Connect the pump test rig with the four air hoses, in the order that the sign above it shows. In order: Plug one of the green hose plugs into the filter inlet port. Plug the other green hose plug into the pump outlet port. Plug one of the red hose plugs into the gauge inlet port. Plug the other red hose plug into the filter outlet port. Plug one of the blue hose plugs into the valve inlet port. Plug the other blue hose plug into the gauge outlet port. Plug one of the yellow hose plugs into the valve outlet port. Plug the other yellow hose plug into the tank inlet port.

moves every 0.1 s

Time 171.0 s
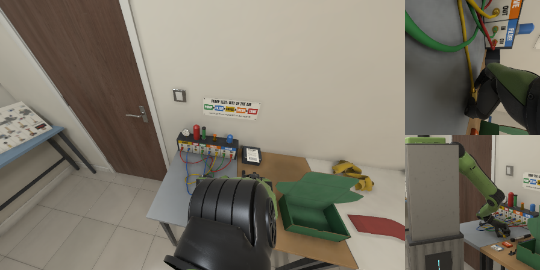C540 R541693353571565472536500593012t517528606i517566608m506543574r490540566e551619313 E431540

Rt500504500i500495500
Ri500495500
Rt500502500i500495500
Rt500499500i500499500
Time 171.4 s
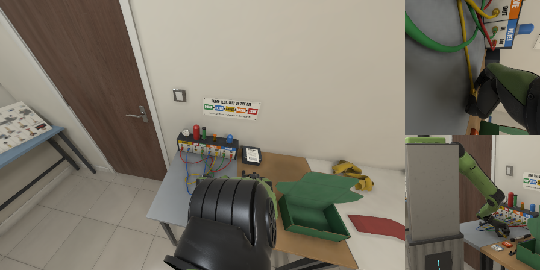C540 R541693353571565472536500593005t517532607i518561608m506543574r490540566e551619313 E431540

Rt501506497i501493496m500500498r500500498
Rt502514492i503486491m500500497r500500497
Rt503519489i504482488m500500497r500500497
Rt502515492i503486492m500500497r500500497
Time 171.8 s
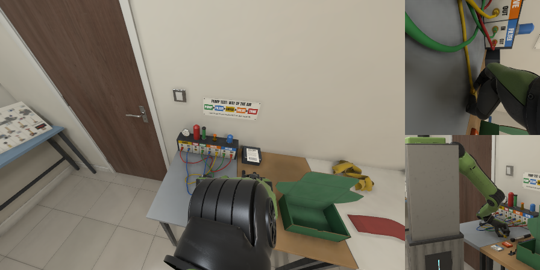C540 R541693353571565472536500593004t517532606i518559607m507543572r490540564e551619313 E431540

Rt502517491i503484491m500500497r500500497
Rt503519489i504482490m500500497r500500497
R500495500500498499500t503521487i504480488m500500497r500501497
R500486500499495498500m500500497r500501497
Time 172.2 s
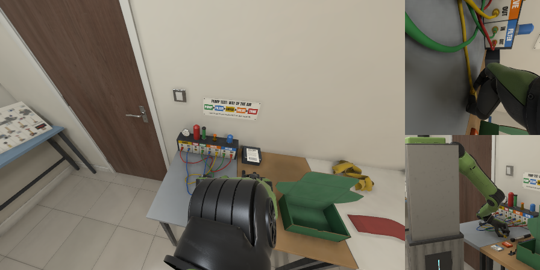C540 R541692352571565473536500593004t517532607i518559608m507544568r490541560e551618313 E431540

R495476505497489498500t503520488i504482489m500500497r500501497
R485469512496482499500t502516490i503486492m500500497
R475470522495475502500t500511493i501491495m500500497r500501498
R467477530494470504500t500510494i502493496m500501498
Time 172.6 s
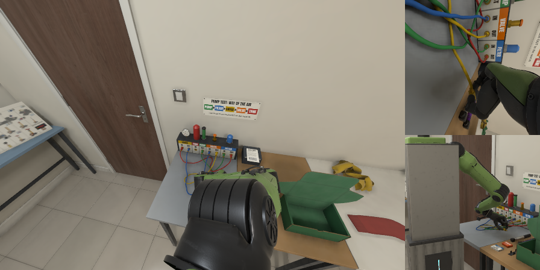C540 R535681358576563488511505599003t519533607i518558607m507544564r490542556e556610319 E431540

R462483534493468504500t500511493i502492495r500501499
R459488535493467504500t500513492i502489494m500501499
R458491535494466503500t501515491i502487493
R458493535495465502500t501517490i503485492
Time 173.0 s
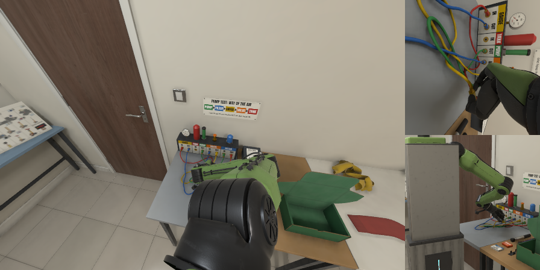C540 R518675374572567518463514592003t518533607i518558608m507545562r490543556e555601328 E431540

R459495535496465502500t502519488i504484490
R459496535497465502500t502520486i504482488
R461496535498466501500
R463496534500468502500t502522485i504480487
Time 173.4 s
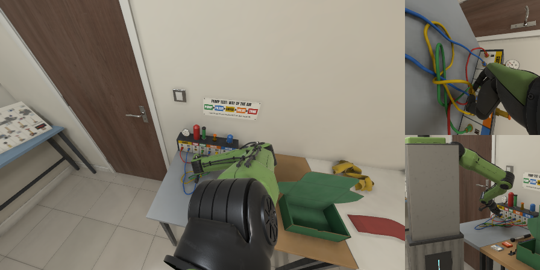C540 R500674389554570548423518561003t518533607i518558608m507545562r490543556e552595334 E431540

R467498533501471503500
R473500531501474504500
R479503530502477506500
R483507528502480508500
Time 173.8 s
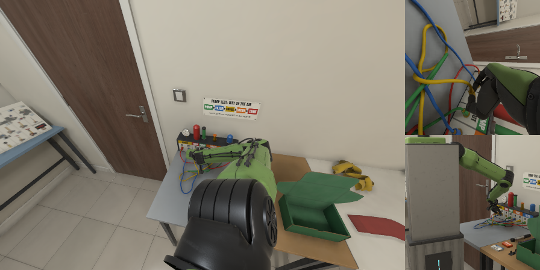C540 R488674401531570564406514531003t518533607i519558608m507545562r490543556e550594337 E431540

R489511524502485508500
R493513520503489508500
R497513516503492508500
R500513512502495507500
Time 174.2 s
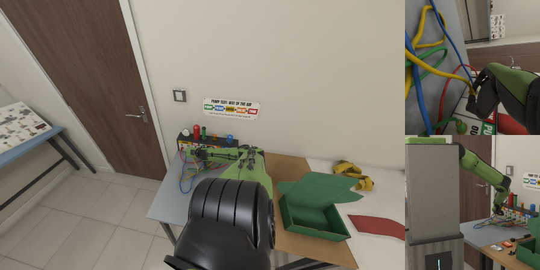C540 R483679412507570571400501510003t518534607i519558608m507545562r490543556e545602334 E431540

R501512510502497505500t502519488i503483490
R501512507502498504500t501514491i502487493m500501499r500501499
R501509504502499503500t500511493i501490495
R500505502
